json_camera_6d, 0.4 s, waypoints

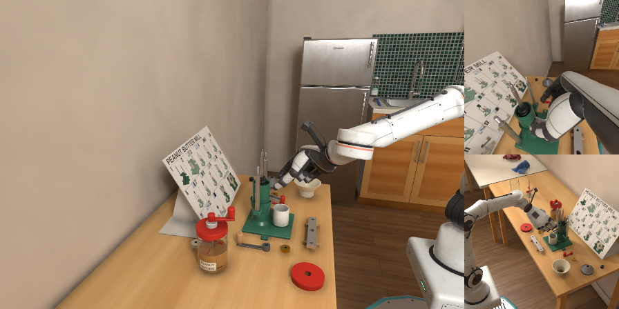R 156 80 930, -65 64 42, 27 -32 91, 39, tips 21 25 177, 21 108 178, 9 62 105, -14 57 94, -30 55 85. Base. Camera 568, -1 -94 -34
{"arm": {"position": [0.156, 0.080, 0.930], "rotation": [-0.713, -0.700, -0.032, 0.273, -0.320, 0.907], "gripper": 0.039, "thumb": [0.021, 0.025, 0.177], "index": [0.021, 0.108, 0.178], "middle": [0.009, 0.062, 0.105], "ring": [-0.014, 0.057, 0.094], "little": [-0.030, 0.055, 0.085]}, "base": [0.000, 0.000, 0.000]}

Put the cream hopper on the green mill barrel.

{"arm": {"position": [0.173, 0.077, 0.925], "rotation": [-0.718, -0.695, -0.029, 0.273, -0.321, 0.907], "gripper": 0.039, "thumb": [0.022, 0.024, 0.177], "index": [0.022, 0.108, 0.178], "middle": [0.009, 0.062, 0.105], "ring": [-0.014, 0.057, 0.094], "little": [-0.030, 0.055, 0.085]}, "base": [0.000, 0.000, 0.000]}
